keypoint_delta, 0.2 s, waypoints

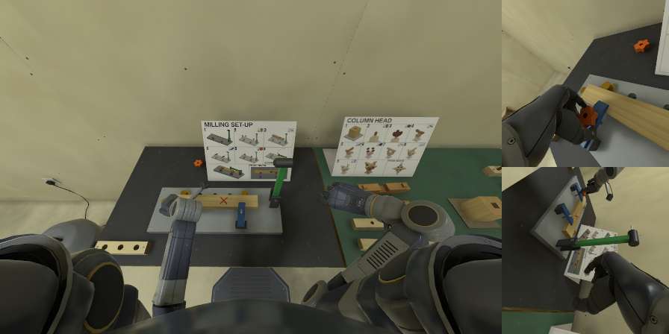R 271 513 239, 15 82 56, -96 0 26, 36, tips 15 11 124, 15 82 126, 6 43 74, -10 40 66, -21 39 59. L -279 648 252, -6 100 3, 85 7 -53, 25, tips 15 -19 125, 15 -75 126, 7 -43 74, -10 -40 66, -21 -39 59. Base. Head 0 54. Camera 715, 0 81 58, 100 0 0

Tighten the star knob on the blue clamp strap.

R500500500496500502504500499t500500500i500500500m500500500r500500500l500500500 L495497502501499494517503501t500496500i500499500m500500500r500500500l500500500 B500500500
